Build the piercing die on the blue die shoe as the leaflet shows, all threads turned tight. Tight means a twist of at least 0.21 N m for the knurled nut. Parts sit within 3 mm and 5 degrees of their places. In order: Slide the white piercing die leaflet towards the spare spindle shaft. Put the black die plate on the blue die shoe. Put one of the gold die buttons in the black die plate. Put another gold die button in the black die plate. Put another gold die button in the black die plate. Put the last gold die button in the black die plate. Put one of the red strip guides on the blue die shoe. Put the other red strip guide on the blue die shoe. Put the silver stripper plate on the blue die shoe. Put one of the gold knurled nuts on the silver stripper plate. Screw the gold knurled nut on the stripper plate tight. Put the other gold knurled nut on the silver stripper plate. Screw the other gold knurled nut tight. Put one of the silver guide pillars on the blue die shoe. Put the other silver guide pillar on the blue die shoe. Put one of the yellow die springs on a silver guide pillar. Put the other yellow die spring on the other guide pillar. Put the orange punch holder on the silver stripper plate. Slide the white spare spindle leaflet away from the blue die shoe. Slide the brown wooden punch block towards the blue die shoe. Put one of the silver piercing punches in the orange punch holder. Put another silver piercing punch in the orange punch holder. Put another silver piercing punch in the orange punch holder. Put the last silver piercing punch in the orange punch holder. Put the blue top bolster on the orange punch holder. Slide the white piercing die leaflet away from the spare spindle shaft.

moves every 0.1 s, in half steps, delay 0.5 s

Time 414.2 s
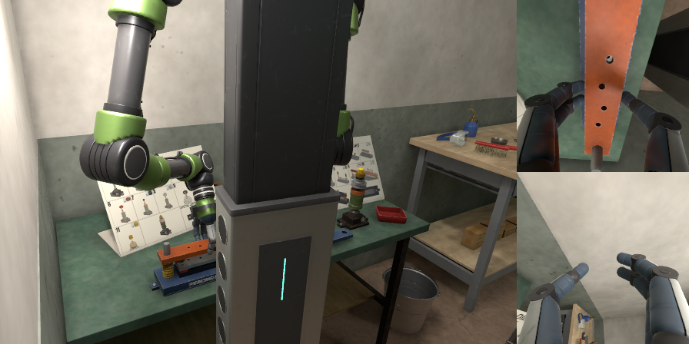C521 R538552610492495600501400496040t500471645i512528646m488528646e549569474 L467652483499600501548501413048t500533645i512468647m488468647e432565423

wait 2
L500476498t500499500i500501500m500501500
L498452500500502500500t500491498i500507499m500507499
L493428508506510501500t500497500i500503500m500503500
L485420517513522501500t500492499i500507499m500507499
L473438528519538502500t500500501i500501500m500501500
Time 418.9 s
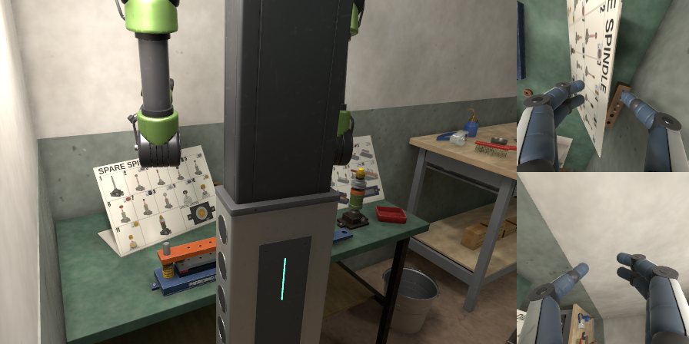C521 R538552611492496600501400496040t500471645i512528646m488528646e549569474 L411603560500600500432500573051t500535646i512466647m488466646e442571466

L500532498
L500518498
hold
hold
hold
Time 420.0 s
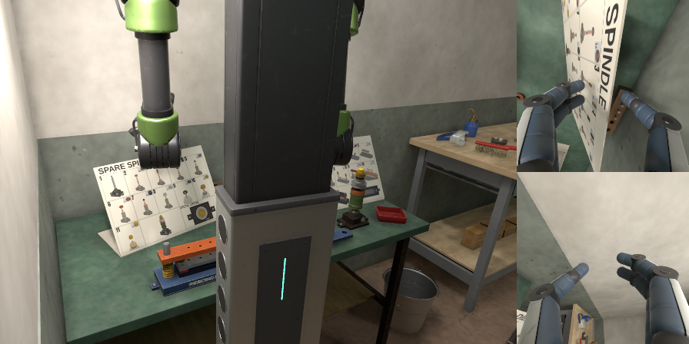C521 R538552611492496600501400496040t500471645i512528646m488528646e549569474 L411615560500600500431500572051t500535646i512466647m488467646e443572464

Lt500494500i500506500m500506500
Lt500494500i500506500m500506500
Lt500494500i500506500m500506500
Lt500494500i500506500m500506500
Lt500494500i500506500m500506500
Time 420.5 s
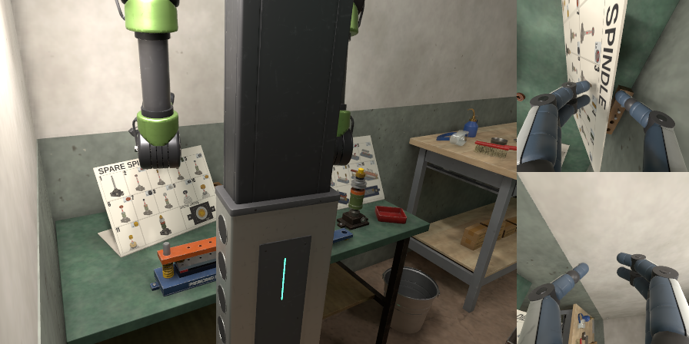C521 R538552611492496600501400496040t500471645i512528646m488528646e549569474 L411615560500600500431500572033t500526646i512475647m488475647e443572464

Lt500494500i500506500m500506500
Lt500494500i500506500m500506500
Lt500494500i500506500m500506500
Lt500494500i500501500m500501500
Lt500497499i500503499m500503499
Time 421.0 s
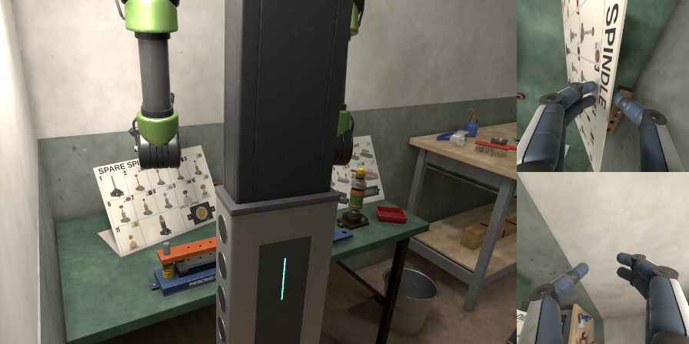C521 R538552611492496600501400496040t500471645i512528646m488528646e549569474 L411615560500600500431500572016t500517646i512484647m488484647e443572464

Lt500492495i500508496m500508496
Lt500486492i500513494m500513494
Lt500485492i500513494m500514494
Lm500512495
hold
hold
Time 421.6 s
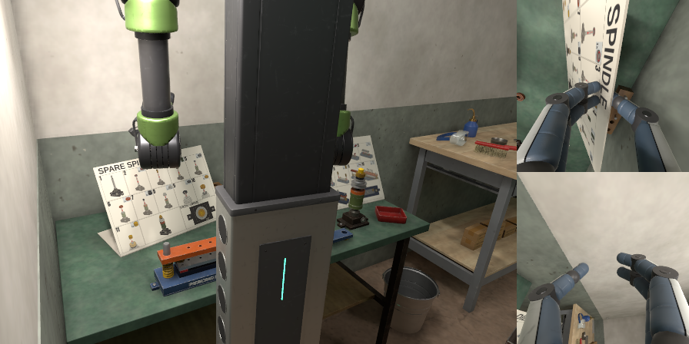C521 R538552611492496600501400496040t500471645i512528646m488528646e549569474 L411614560500600500431500572003t500510646i512489647m488489647e443572464

Li500512495
hold
hold
L502496498
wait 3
L510498492500504500500
L519498486500508500500
L528498480500510500500
L532500477500512502500
L532498477500512502500
L532498477500512500500
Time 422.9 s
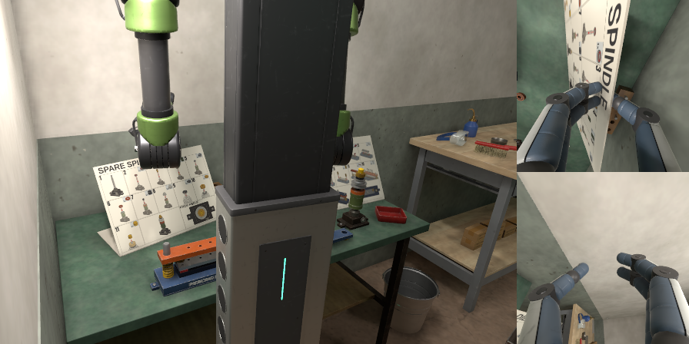C521 R538552611492496600501400496040t500471645i512528646m488528646e549569474 L411614560500600500431500572001t500509645i512491646m488490646e443572464

L532500477500512500500
L532500477502512500500
L532500477502512500500
L532498479502512500500
L534498476500512500500
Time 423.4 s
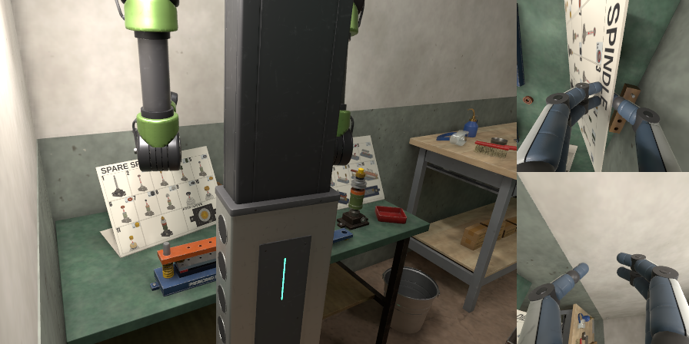C521 R538552611492496600501400496040t500471645i512528646m488528646e549569474 L416614557500600500436500577001t500509645i512491646m488491646e444572460

L534498476500512500500
L534500476500514500500
L532500477500514500500
L532498479500512500500
L532498477500512500500
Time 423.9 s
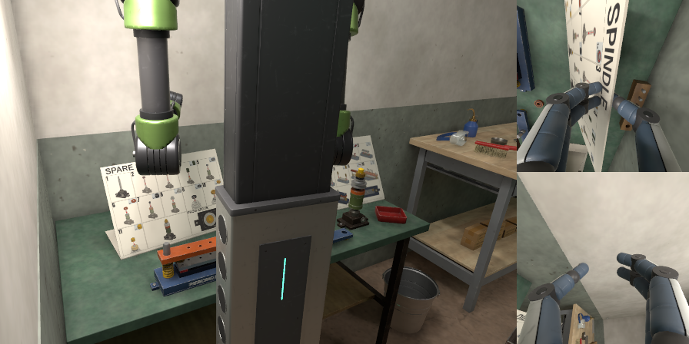C521 R538552611492496600501400496040t500471645i512528646m488528646e549569474 L423614552500600500443500582001t500509645i512491646m488491646e445572453

L530498477502512500500
L528500480502512500500
L521502485
L512504491t500489495i500508497m500509497
Lt500496498i500503499m500503499
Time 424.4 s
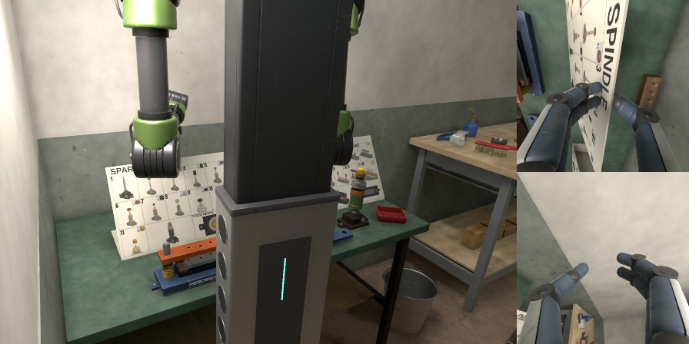C521 R538552611492496600501400496040t500471645i512528646m488528646e549569474 L429614548500600500451500587000t500508645i512491646m488491646e445571448

Lt500501500i500499500m500499500
Lt500502500i500498500m500498500
Lt500502500i500497500m500497500
Lt500503500i500496500m500496500
Lt500513499i500488500m500488500
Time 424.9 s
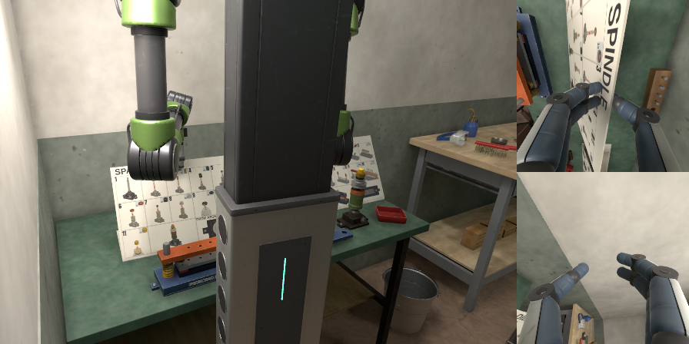C521 R538552611492496600501400496040t500471645i512528646m488528646e549569474 L434614545500600500457500590001t500509645i512491646m488491646e445571444

Lt500524499i500480500m500481500
Li500482500m500482500
Lt500511500
Lt500502500i500495500m500495500
hold
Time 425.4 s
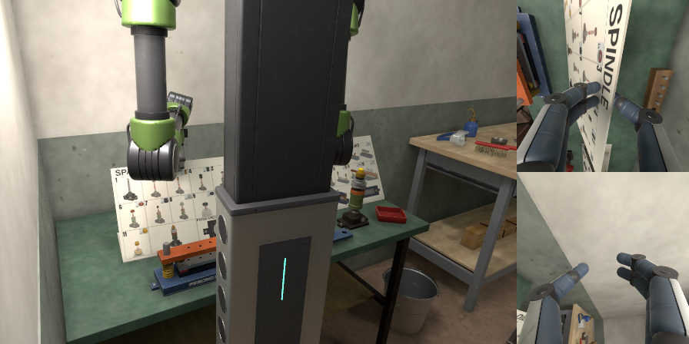C521 R538552611492496600501400496040t500471645i512528646m488528646e549569474 L434614545500600500457500590008t500513646i512488646m488488646e445571443

hold
hold
R495520503492496491500t500505500i500496500m500496500 L500478498
R488544509484490481500 L499454496500498500500
R481574514473484467500i500496500m500496500 L494426493500490498500
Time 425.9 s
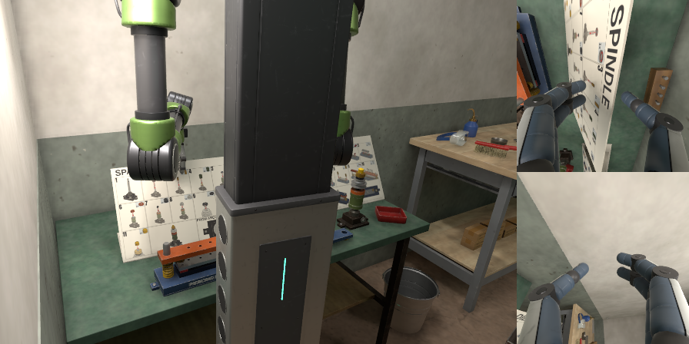C521 R538552611492496600501400496040t500471645i512528646m488528646e549569474 L434614545500600500457500590050t500535645i512467646m488468647e445571443

R477594515465480458500t500502499i500499500 L489414486501478494500
R476604513459476453500t500506498i500496499m500496499 L481426477502460489500
R475608507457472452500t500502500i500499500m500499500 L475448470503446485500
R480606500455470452500t500504499i500497499m500497499 L473468467503436483500
R482602494454470455500t500497501i500501501m500501501 L471480467505434483500
R485596487452470455500 L469484470506432482500
R488588482454470459500i500501501 L469486472509432484500
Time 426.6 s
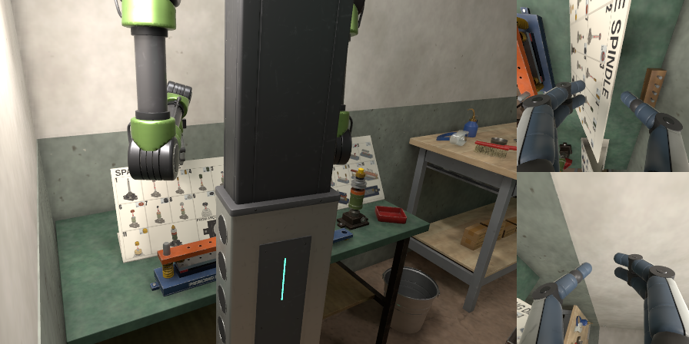C521 R535563613485510598485401508031t500476645i512524646m488523646e549570479 L434605544501600500453500588050t500535645i512467646m488467647e445571445

R494568481462472465500 L468488474509432484500
R498548482470476474500 L468488474511432485500
R501526487483484485500 L464488477514432487500
L465488479514432487500
L461488480514432489500
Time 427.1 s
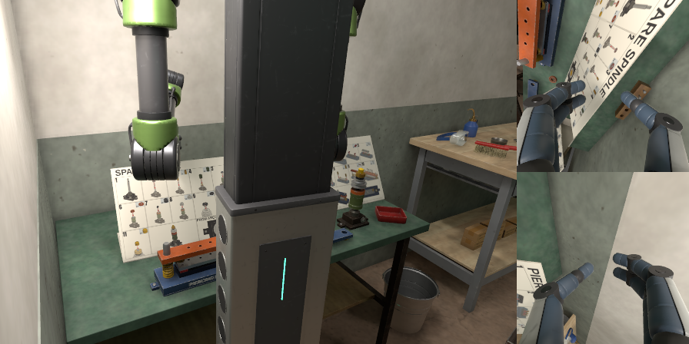C521 R531586613475547585451419531028t500477645i512523646m488522646e548572490 L428597538512599506421506560050t500535645i512467646m488467647e446571444

L461488482514432489500
R500500498 L459488482516432490500
L457488482518432490500
L455486481518434490500
L453486481518434490500
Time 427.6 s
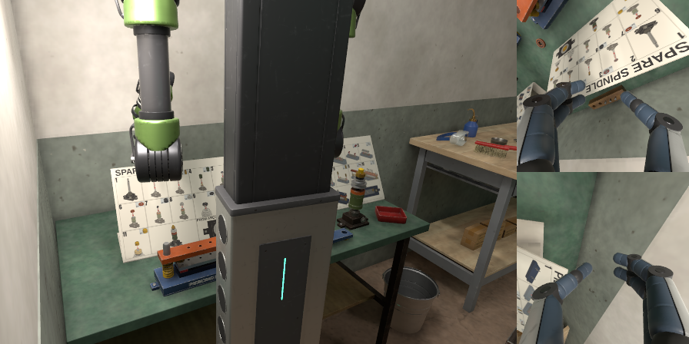C521 R530596610473567569433435536029t500476645i512523647m488523647e547572496 L421594534516596522402513516050t500535645i512467646m488467647e448570441

L453484481520434490500
L454484483522434489500
L454484483524434489500
L454484485524436487500
L453482490527438484500
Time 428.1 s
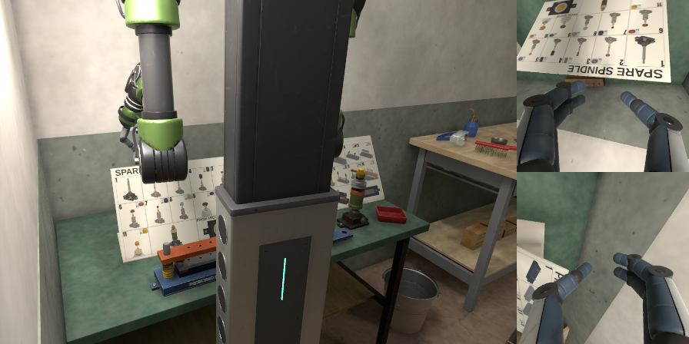C521 R530597610473567569432436536029t500476645i512523647m488523647e547572496 L412592531509591540407522471050t500535645i512467646m488467647e451570439

L452478496529440484500
L452476504533442483500
L453472510537444482500
L453468518543448481500
L452462526547450482500
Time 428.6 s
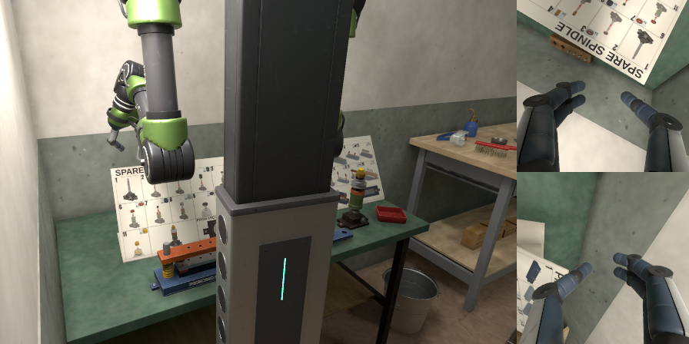C521 R530597610473567569432436536029t500476645i512523647m488523647e547572496 L402589529494583555432537436050t500535645i512467646m488467647e454570439

L452454535552454485500
L451446539555458490500
L453440541558462494500
L455436540561464497500
L460430535564466501500
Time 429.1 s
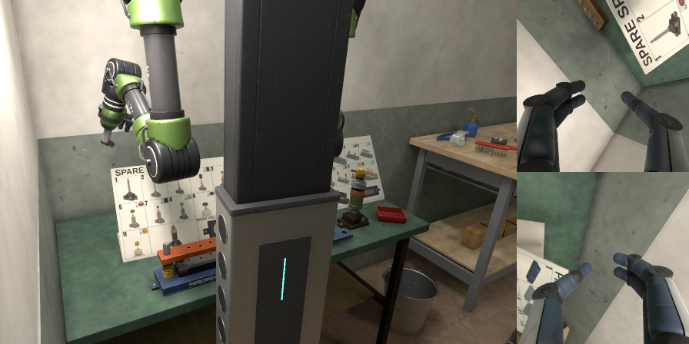C521 R530597610473567569432436536029t500476645i512523647m488523647e547572496 L391583531479570568468561427050t500535645i512467646m488467647e455570443

L465426530564466503500
L472424522562468505500
L477424517560470506500
L484432510552476505500
L491444504542482505500
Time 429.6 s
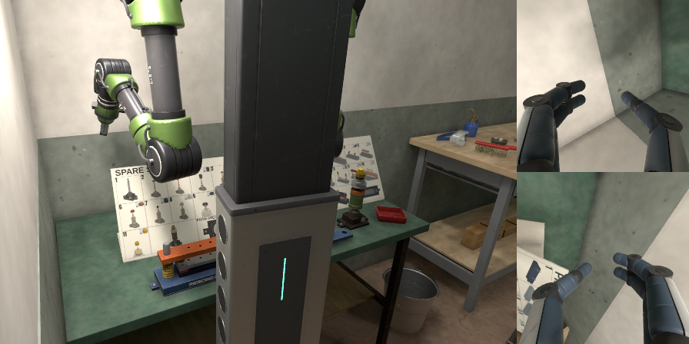C521 R530597610473567569432436536029t500476645i512523647m488523647e547572496 L381572540461543581494587451050t500535645i512467646m488467647e455570445

L496464499528490504500
hold
L501494496506498501500
hold
hold
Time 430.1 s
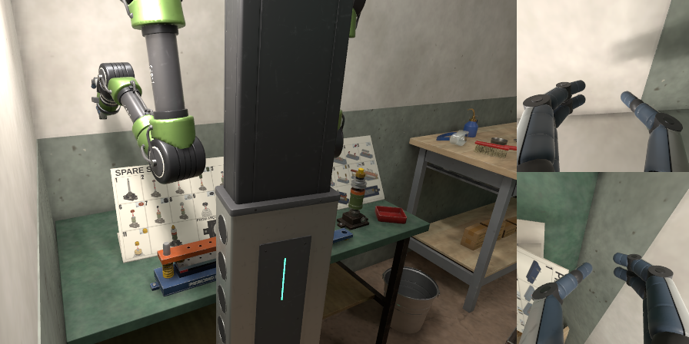C521 R530597610473567569432436536029t500476645i512523647m488523647e547572496 L374556545441506581499600491050t500535645i512467646m488467647e458569441

hold
B500499502
B498495509
L502498498 B496490520
B494485531
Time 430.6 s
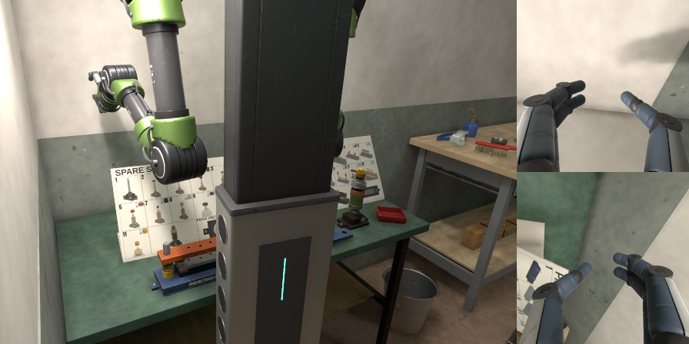C521 R530597610473567569432436536029t500476645i512523647m488523647e547572496 L373552545437496578497600504050t500535645i512467646m488467647e459569439

B493480540
B491475549
B490471557
B489467564
B489464570
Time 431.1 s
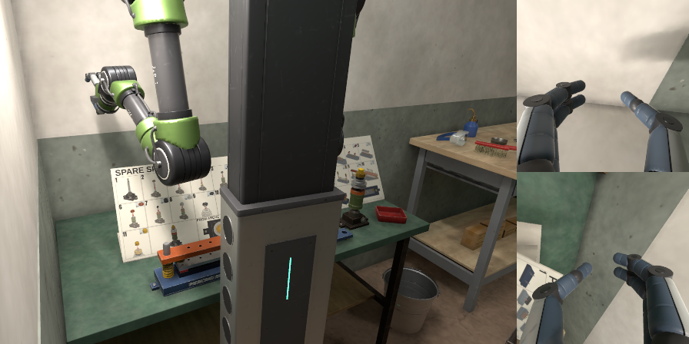C521 R526596611470567568431436533029t500476645i512523647m488523647e548572497 L372552540434496575497600503050t500535645i512467646m488467647e462569438

B488462575
B488461579
B488460581
B488459581
B487459579
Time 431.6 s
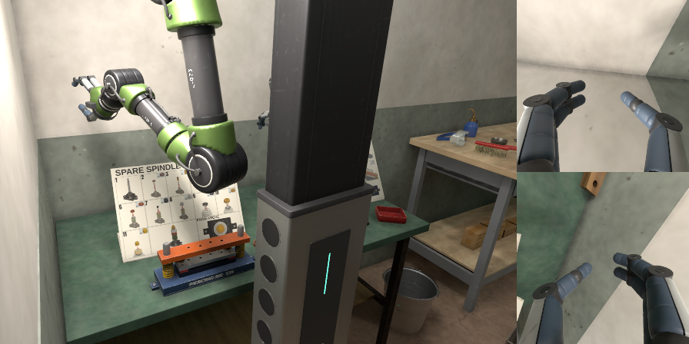C521 R511596614457567561426436518029t500476645i512523647m488523647e555572507 L375552513420496560497600503050t500535645i512467646m488467647e481569432

B487461577
B488463573
B489466568
B490469561
B491473554
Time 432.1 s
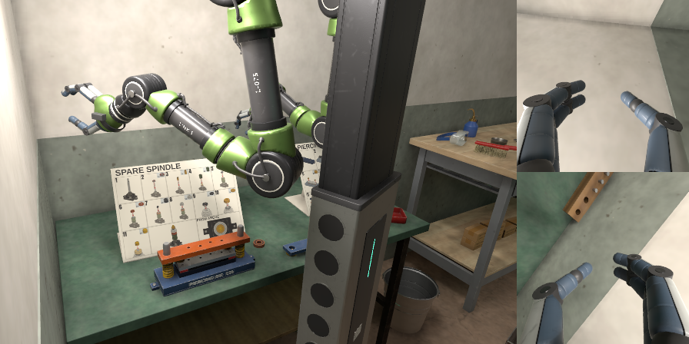C521 R487596613441567545424436496029t500476645i512523647m488523647e560572523 L387551476406496534496600502050t500535645i512467646m488467647e512569430

B493477545
B494482536
B495488526
B497493515
hold
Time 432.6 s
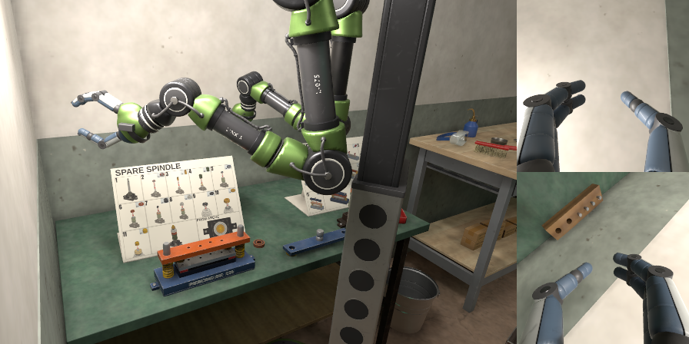C521 R468597607431567529427435476029t500476645i512523647m488523647e562572539 L406551449401495509495600501050t500535645i512467646m488467647e540569436

hold
hold
hold
hold
hold
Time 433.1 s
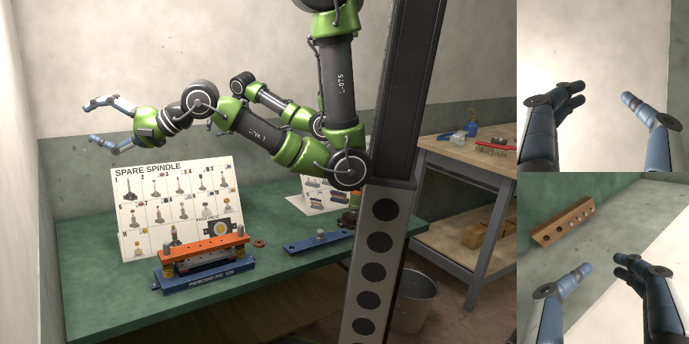C521 R461597603429567521430435469029t500476645i512523647m488523647e561572546 L415551440400495499495600500050t500535645i512467646m488467647e551569441

R500510500502492489500
R494524499504482479500
R491544498507470466500
R497560495512462459500
R508572490517454455500
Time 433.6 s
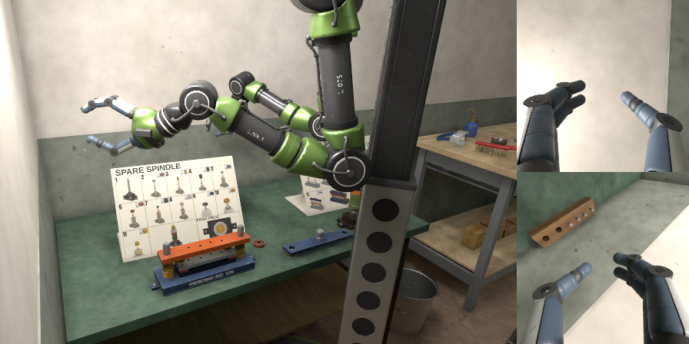C521 R460597603429567522430436469029t500476645i512523647m488523647e561572546 L415552440400496499496600500050t500535645i512467646m488467647e551569441

R520578488521450457500
R528580488525446462500
R530580486526442470500
R526580486524438477500
R518576488522434479500
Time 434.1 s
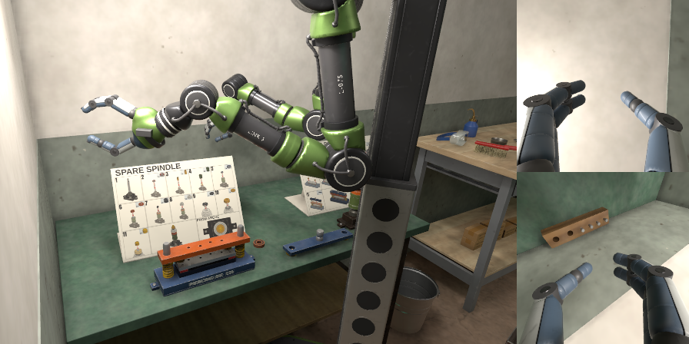C521 R460605602440579513426451454029t500476645i512523647m488523647e556572549 L415552440400496499496600500050t500535645i512467646m488467647e551569441

R509570492519432484500
R500566498517432486500
R493562504516432486500
R486558509516432488500
R479554519516432490500
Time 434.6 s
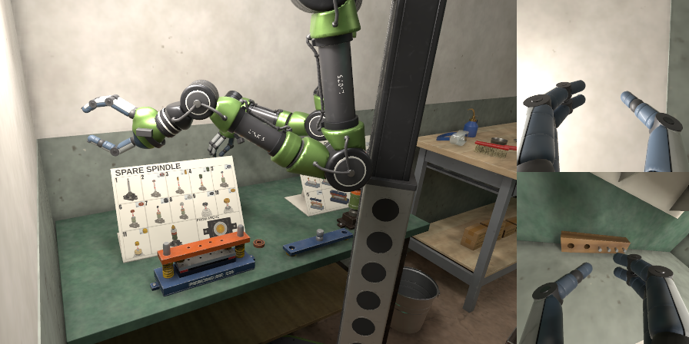C521 R465622599457590506443479421029t500476645i512523647m488523647e557572548 L415551440400496499496600500050t500535645i512467646m488467647e551569441

R475552526519432492500
R469550537521432493500
R465550546525434495500
R460554560530436496500
R459558566532440497500
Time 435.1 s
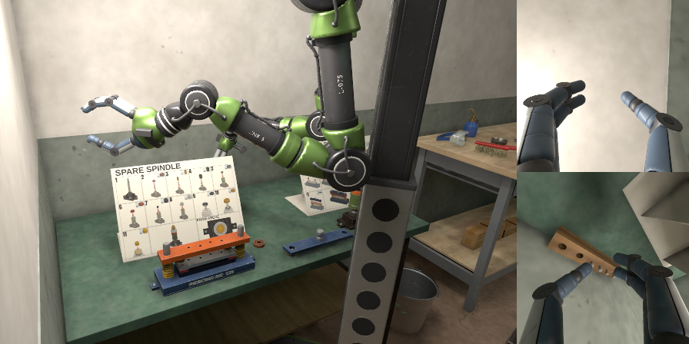C521 R463636599466594498487493401029t500476645i512523647m488523647e558572547 L415552440400496499496600500050t500535645i512467646m488467647e551569441

R469560556527456500500
R481558537517472503500
R492542518
hold
hold
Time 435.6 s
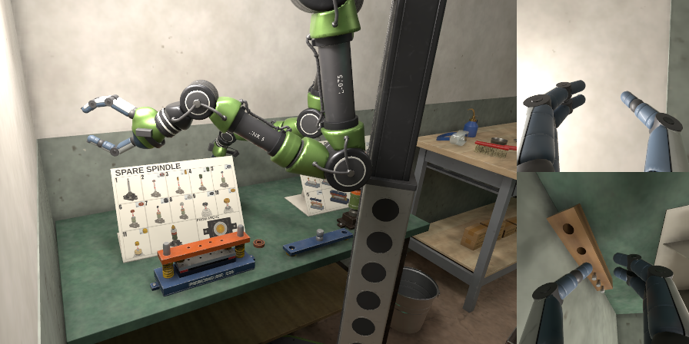C521 R456647609473596499535509407029t500476645i512523647m488523647e551571551 L415552440400496499496600500050t500535645i512467646m488467647e551569441

hold
hold
hold
R494514493500498500500
R489526488502496498500
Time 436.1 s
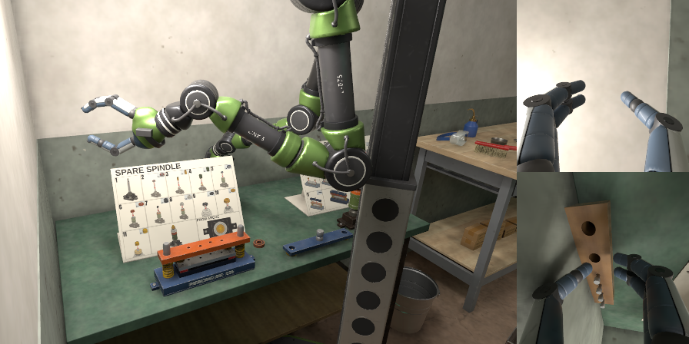C521 R453656615472596504550518415029t500476645i512523647m488523647e544570557 L415551440400496499496600500050t500535645i512467646m488467647e551569441

R489536488
R492536493
R499534496
R502528498
R502520498
R502516500
